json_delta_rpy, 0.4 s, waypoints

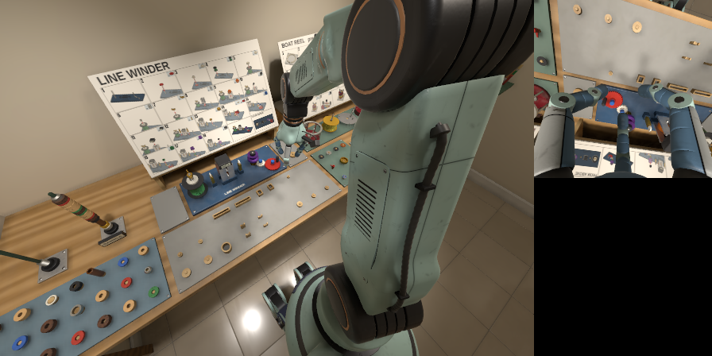R 392 -146 174, 0 0 -100, 28 96 0, 50, tips 0 -33 146, 29 17 147, -29 16 147. Base. Camera 36 171 669, 51 -32 -80, -53 -85 0

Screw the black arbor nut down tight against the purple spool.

{"arm": {"position": {"x": -0.3, "y": -0.3, "z": -3.4}, "rotation": {"roll": -0.2, "pitch": 0.2, "yaw": 0.5}, "grip": 0.36, "thumb": {"thumb_x": 0.0, "thumb_y": 0.2, "thumb_z": 0.0}, "index": {"index_x": 0.7, "index_y": 0.2, "index_z": -0.1}, "middle": {"middle_x": -0.4, "middle_y": 0.4, "middle_z": 0.0}}, "base": {"forward": -0.1, "left": 0.4, "turn_left": 0.0}}
